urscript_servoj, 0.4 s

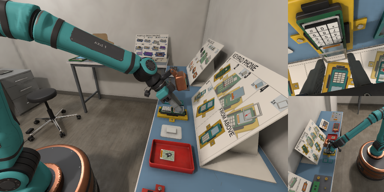R joints -46 4 113 -45 30 64, 624 476 51, 67 18 -72, -27 96 0, 41. Camera 728 -37 380, -42 77 -48, 88 47 -2
servoj([-0.8093, 0.0783, 1.9753, -0.7797, 0.5321, 1.1145])
rq_move(161)

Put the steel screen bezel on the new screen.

servoj([-0.8091, 0.0858, 1.9866, -0.8024, 0.5189, 1.1408])
rq_move(252)
